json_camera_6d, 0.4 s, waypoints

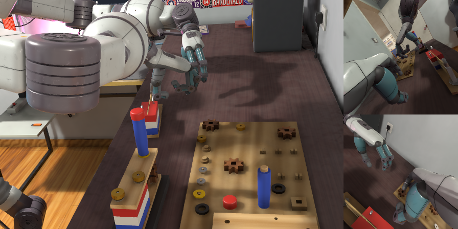R 16 -52 1226, 11 85 52, 98 -19 10, 29, tips 24 24 133, 25 92 135, 9 54 93. L 82 -121 1377, 17 98 4, -13 -2 99, 60, tips 21 -18 153, 30 -98 154, 6 -99 154. Base. Camera 634, -10 -88 -46
{"right": {"position": [0.016, -0.052, 1.226], "rotation": [-0.184, -0.497, 0.848, 0.977, -0.185, 0.104], "gripper": 0.029, "thumb": [0.024, 0.024, 0.133], "index": [0.025, 0.092, 0.135], "middle": [0.009, 0.054, 0.093]}, "left": {"position": [0.082, -0.121, 1.377], "rotation": [-0.976, 0.178, -0.126, -0.131, -0.016, 0.991], "gripper": 0.060, "thumb": [0.021, -0.018, 0.153], "index": [0.030, -0.098, 0.154], "middle": [0.006, -0.099, 0.154]}, "base": [0.000, 0.000, 0.000]}

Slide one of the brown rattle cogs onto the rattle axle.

{"right": {"position": [0.093, 0.020, 1.114], "rotation": [-0.426, -0.534, 0.731, 0.905, -0.269, 0.331], "gripper": 0.028, "thumb": [0.024, 0.024, 0.134], "index": [0.025, 0.092, 0.135], "middle": [0.009, 0.054, 0.093]}, "left": {"position": [0.082, -0.120, 1.378], "rotation": [-0.976, 0.176, -0.127, -0.132, -0.016, 0.991], "gripper": 0.060, "thumb": [0.021, -0.017, 0.153], "index": [0.030, -0.099, 0.154], "middle": [0.006, -0.098, 0.154]}, "base": [0.000, 0.000, 0.000]}
